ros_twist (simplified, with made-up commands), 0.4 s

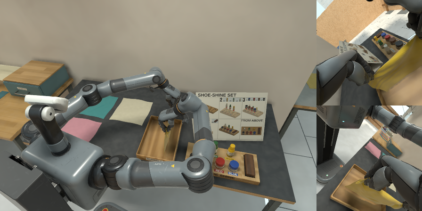R 439 -249 231, -1 3 -100, -20 98 3, 0, tips 17 37 124, 24 50 125, 6 47 123, -14 42 56. L 627 -211 226, -1 -1 -100, -19 98 -1, 0, tips 16 -37 123, 24 -47 124, 6 -43 123, -14 -43 56. Base. Camera -182 -542 994, 66 35 -66, 44 -90 -3

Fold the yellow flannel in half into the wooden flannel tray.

right_twist: {linear: {x: 0.000, y: -0.003, z: -0.009}, angular: {x: 0.00, y: 0.00, z: 0.00}}
right_gripper: {position: 0.000}
right_thumb: {thumb_x: 0.000, thumb_y: 0.000, thumb_z: 0.000}
right_index: {index_x: 0.000, index_y: 0.000, index_z: 0.000}
right_middle: {middle_x: 0.000, middle_y: 0.000, middle_z: 0.000}
right_ring: {ring_x: 0.000, ring_y: 0.000, ring_z: 0.000}
left_twist: {linear: {x: 0.000, y: -0.004, z: -0.008}, angular: {x: 0.00, y: 0.00, z: 0.00}}
left_gripper: {position: 0.000}
left_thumb: {thumb_x: 0.000, thumb_y: 0.000, thumb_z: 0.000}
left_index: {index_x: 0.000, index_y: 0.000, index_z: 0.000}
left_middle: {middle_x: 0.000, middle_y: 0.000, middle_z: 0.000}
left_ring: {ring_x: 0.000, ring_y: 0.000, ring_z: 0.000}
cmd_vel: {linear: {x: 0.000, y: 0.000}, angular: {z: 0.000}}
